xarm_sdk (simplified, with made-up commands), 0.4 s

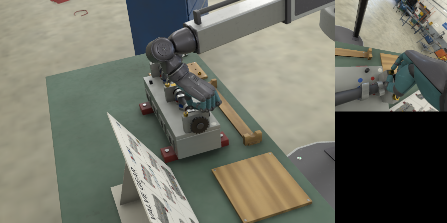R 711 188 145, 1 0 -100, -77 63 -1, 3, tips 18 31 104, 18 64 105, 6 36 86, -9 31 78, -18 32 70. Base. Camera 1052 1185 850, -19 -81 -55, -95 30 -12
arm.set_servo_cartesian([710.9, 187.9, 144.7, -179.7, 0.0, -129.3])
arm.set_gripper_position(32)
arm.move_thumb(17.5, 31.5, 103.8)
arm.move_index(18.0, 64.1, 104.6)
arm.move_middle(6.5, 35.8, 86.3)
arm.move_ring(-9.1, 31.4, 77.9)
arm.move_little(-18.5, 32.2, 70.0)
base.move(0.0, 0.0, 0.0)

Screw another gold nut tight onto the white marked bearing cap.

arm.set_servo_cartesian([710.2, 187.2, 144.3, -179.6, -0.1, -132.5])
arm.set_gripper_position(0)
arm.move_thumb(17.5, 36.5, 103.8)
arm.move_index(19.0, 59.1, 103.6)
arm.move_middle(6.4, 35.9, 85.8)
arm.move_ring(-9.2, 31.2, 77.3)
arm.move_little(-17.9, 32.1, 70.1)
base.move(0.1, 0.0, 0.0)
